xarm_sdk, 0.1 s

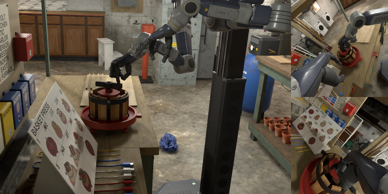R 493 117 199, 21 13 -97, 94 26 23, 0, tips 21 44 80, 18 43 122, 6 43 75, -10 40 66, -22 38 60. L 368 304 350, -1 0 -100, -70 72 1, 66, tips 15 -31 124, 21 -81 125, 4 -145 110, -15 -129 111, -32 -113 97. Base. Camera 751 1437 621, -26 -90 -34, -96 27 4
right.set_servo_cartesian([492.8, 116.6, 199.1, 166.5, -3.8, 106.2])
right.set_gripper_position(0)
right.move_thumb(21.0, 43.8, 80.3)
right.move_index(18.1, 42.9, 122.4)
right.move_middle(5.8, 43.4, 74.7)
right.move_ring(-9.6, 39.9, 66.0)
right.move_little(-21.7, 38.3, 59.7)
left.set_servo_cartesian([368.4, 303.8, 350.0, 179.6, -0.3, -135.9])
left.set_gripper_position(588)
left.move_thumb(14.6, -31.4, 124.3)
left.move_index(21.1, -80.5, 125.0)
left.move_middle(4.2, -145.0, 109.6)
left.move_ring(-15.1, -128.6, 111.4)
left.move_little(-31.8, -112.6, 96.5)
base.move(0.0, 0.0, 0.0)

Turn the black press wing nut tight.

right.set_servo_cartesian([512.9, 146.2, 198.3, 166.6, -3.8, 106.3])
right.move_thumb(21.0, 43.9, 80.3)
right.move_index(18.9, 40.2, 120.9)
right.move_middle(5.8, 43.9, 75.0)
right.move_ring(-9.6, 40.0, 65.9)
right.move_little(-21.7, 38.4, 59.7)
left.set_servo_cartesian([368.8, 304.3, 349.7, 179.6, -0.3, -135.8])
left.set_gripper_position(584)
left.move_thumb(14.2, -31.6, 124.6)
left.move_index(21.1, -80.1, 125.5)
left.move_middle(4.3, -145.1, 109.5)
left.move_little(-31.7, -112.7, 96.6)
